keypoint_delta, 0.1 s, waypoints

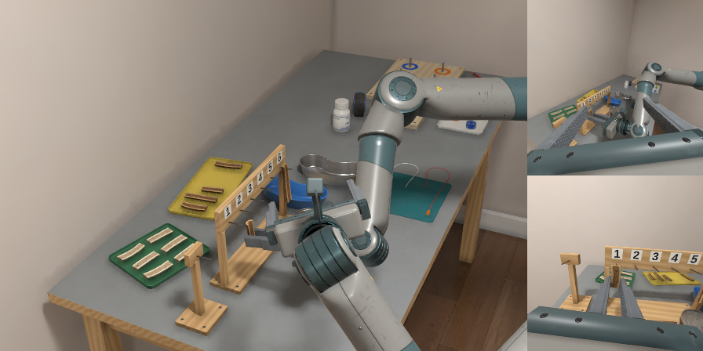R -58 904 1209, -88 20 43, 45 8 89, 21. L 56 669 999, -1 27 96, 97 -24 8, 128. Base. Camera 1051, -2 53 85, 100 4 0

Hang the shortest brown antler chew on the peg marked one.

R495502503502502503498501495 L501500500499500500499499500 B500500500
